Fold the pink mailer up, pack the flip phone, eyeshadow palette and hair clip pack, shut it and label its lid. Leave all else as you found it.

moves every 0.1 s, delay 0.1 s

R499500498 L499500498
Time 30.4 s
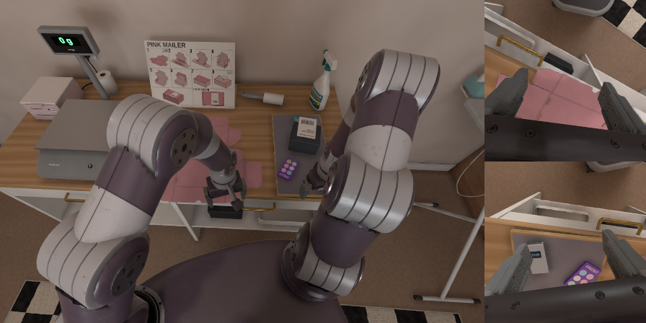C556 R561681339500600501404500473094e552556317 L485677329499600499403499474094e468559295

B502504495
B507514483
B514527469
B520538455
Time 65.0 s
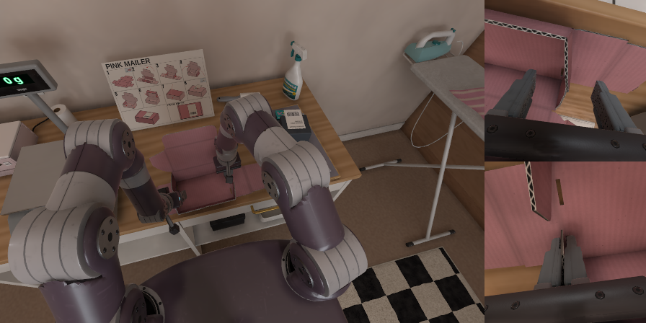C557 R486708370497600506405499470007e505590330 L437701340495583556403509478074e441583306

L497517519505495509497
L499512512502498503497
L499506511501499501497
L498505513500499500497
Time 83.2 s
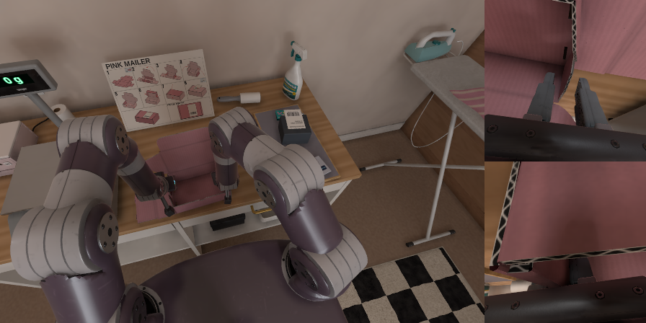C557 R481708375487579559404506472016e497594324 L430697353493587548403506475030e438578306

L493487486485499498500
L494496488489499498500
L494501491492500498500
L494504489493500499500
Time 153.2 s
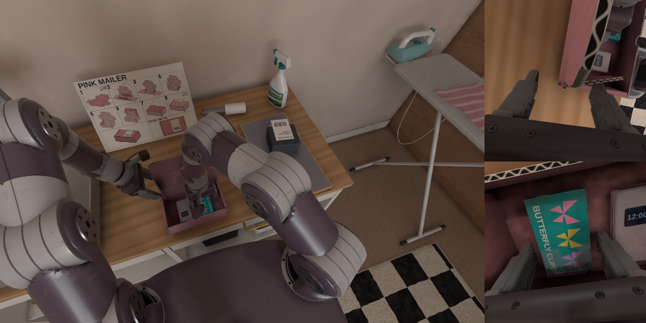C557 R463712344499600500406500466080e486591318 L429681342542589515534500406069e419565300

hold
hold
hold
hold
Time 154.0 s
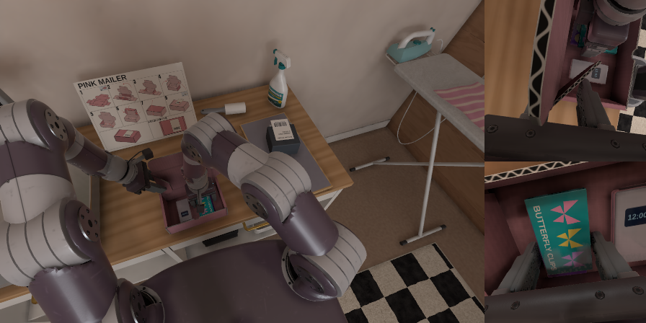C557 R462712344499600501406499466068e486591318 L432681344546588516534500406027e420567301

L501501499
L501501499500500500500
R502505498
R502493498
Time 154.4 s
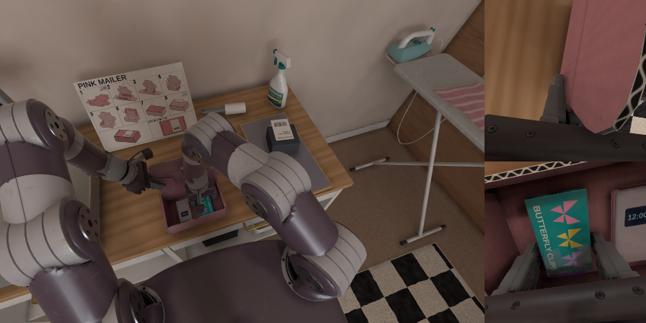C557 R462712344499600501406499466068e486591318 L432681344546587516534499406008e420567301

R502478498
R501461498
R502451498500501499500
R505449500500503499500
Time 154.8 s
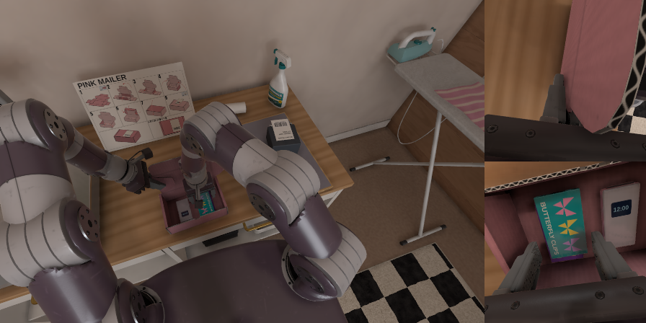C557 R463700343499600500406499466068e488583315 L432681343546587516534499406008e420567300

R509454503500507499500
R514469506501513499500
R518484509501518499500
R520493509501519499500
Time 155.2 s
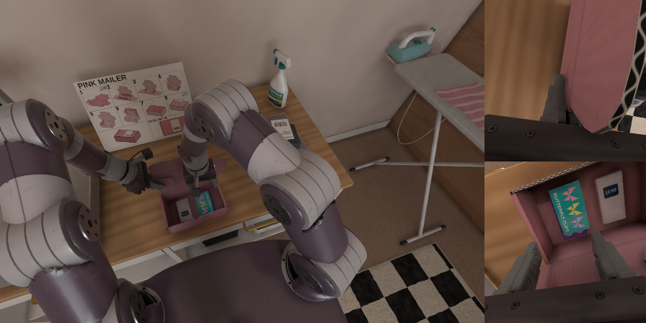C557 R467683345500600501402500481068e495567311 L432681343546587516534500406008e420567301

R520496509502518499500
R520498509502518499500
R520498509502519499500
R521498508502519499500
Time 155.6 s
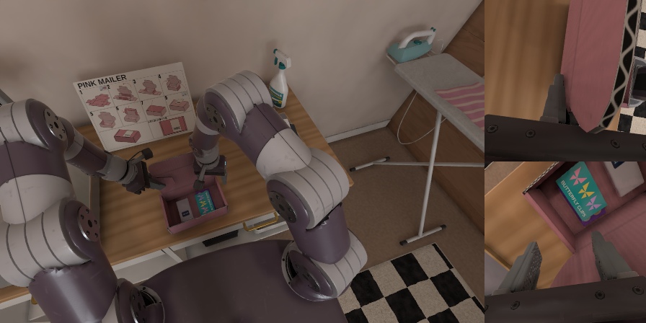C557 R476681350501600503400501509068e500565313 L432681343546587516534500406008e420567300

R521498508502518499500
R520497509502518499500
R519497509502519499500
R520498508502519499500
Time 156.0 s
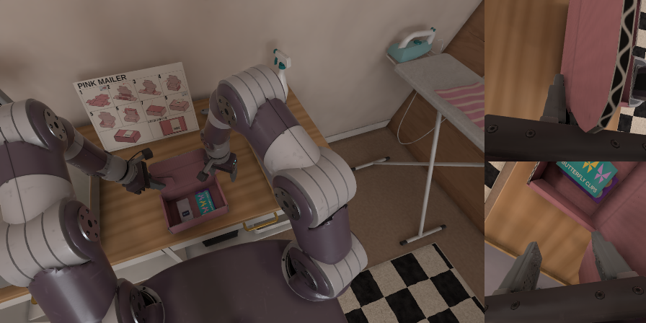C557 R485680355503600505407501538068e505563315 L432681343546587516534500406008e420567300

R520498509502518499500
R518498510502518500500
R516498512501518500500
R514498514500518501500
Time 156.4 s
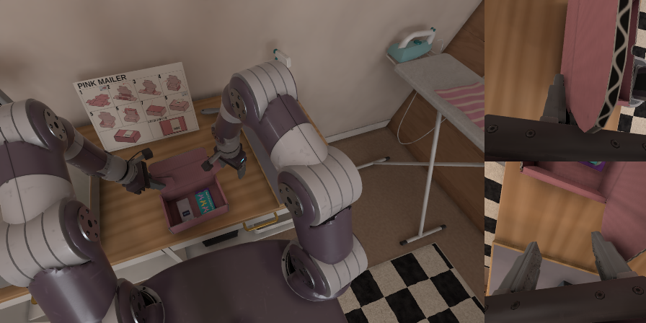C557 R493679359505600506422500562068e509562317 L432681343546588516535500406008e420567300

R511499517499519502500
R507500521499518504500
R501501525498517505500
R494501530496516507500
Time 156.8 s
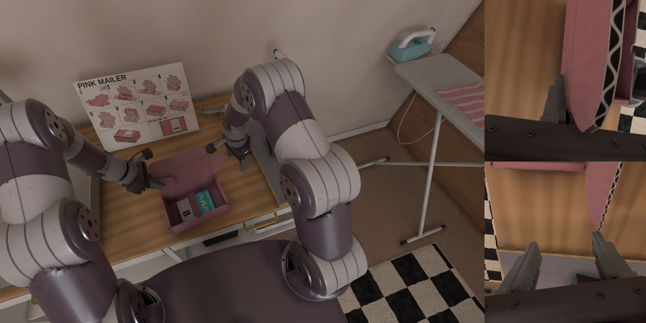C557 R497678369502600502443499582068e514564321 L432681343546588516535500406008e420567300

R487502533495514510500
R480502531494513511500
R474501524495512510500
R473501506498507506500
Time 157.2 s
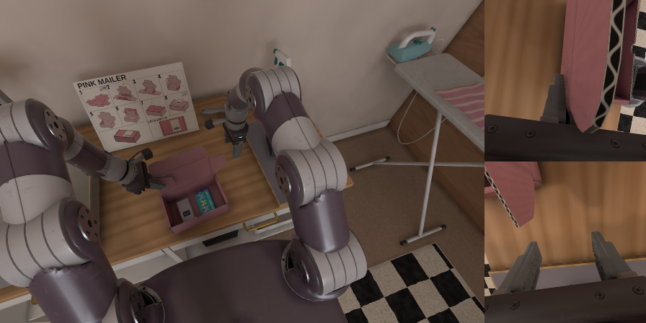C557 R489678383487599494462500593068e516574330 L432681343546588516534500406008e420567300

R478501488500502503500
R489500477500501503500
R500500473499500504500
R504500474499500504500
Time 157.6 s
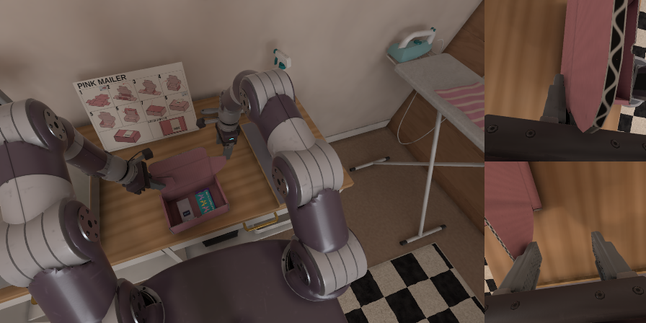C557 R482679379481598494466500594068e513575330 L432681343546588516534500406008e420566300

R502501476498500505500
R496501476497500507500
R489502475496500508500
R483502475496500510500
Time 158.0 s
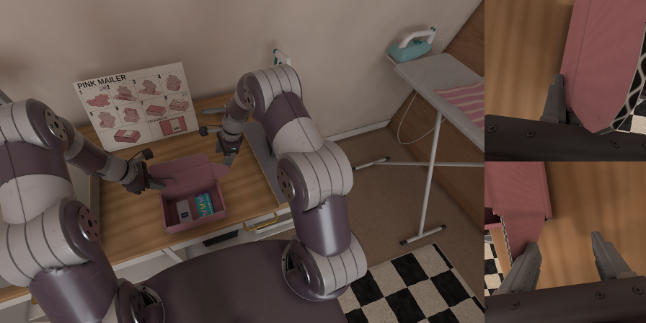C557 R481679369473596491466500594067e515570327 L432681343546588516533500406008e420567300

R478501477496500513500
R472501483495500513500
R471501489496500511500
R481501494
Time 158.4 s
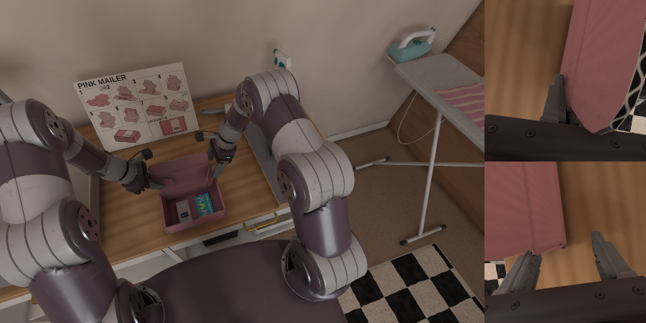C557 R471680362458589484465500594068e514572326 L432681343545588516534500406008e420567300

R494500497499501503500
hold
hold
hold
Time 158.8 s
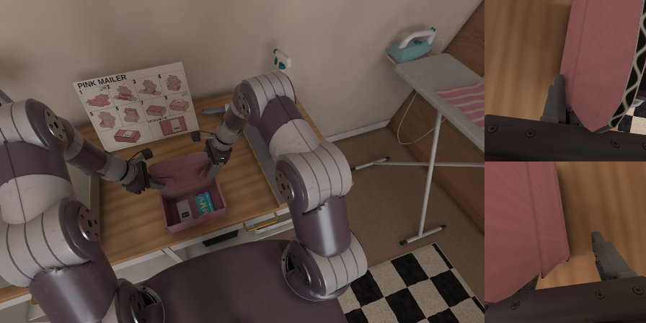C557 R467680361454587483466500594068e513573326 L432681343546587516534500406008e420567300

hold
R501500498500500500460 L502501498501500500540
R501500498500500500460 L502501498501500500540
R500500498500500500460 L502500498500500500531
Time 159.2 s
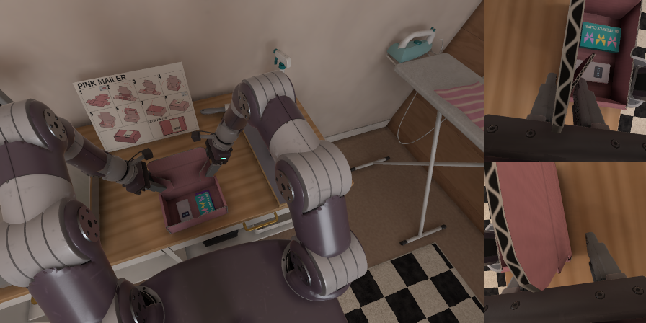C557 R468680361454587483466500594038e513573326 L432681343546587517534500406040e420567300

R500500497500500500472
hold
hold
hold
L495491496
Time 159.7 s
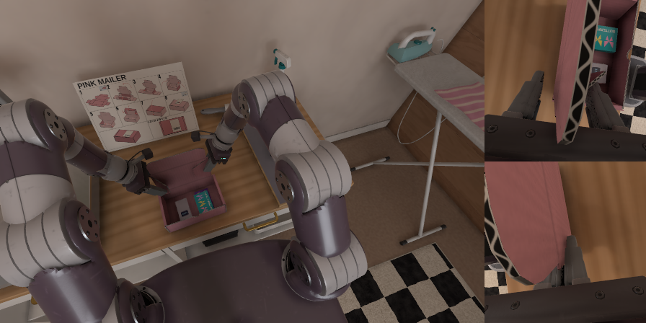C557 R468679361455588483466501594008e512573326 L432681343546588516534499406056e420567300

L485476493500500501500
L478464494500500502500
L474458497499500503500
L476459508498500505500
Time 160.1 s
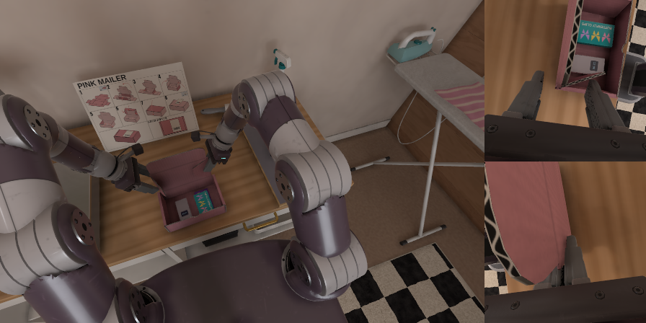C557 R468679361455588483466501594007e512573326 L426671342544588516534500406056e419560294

L481463524497500507500
L498472532497500508500
L519481531497500509500
L534488525497500508500
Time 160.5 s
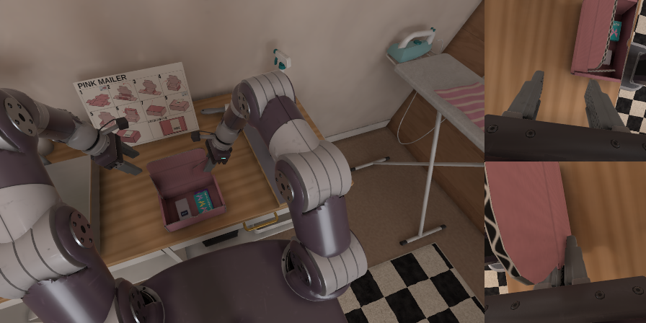C557 R468679361455588483466501594007e513573326 L419655351535593513535500406056e423554292

R501501498501501501500 L540494516498500507500
L534497500499500505500
L521498480
L512502472
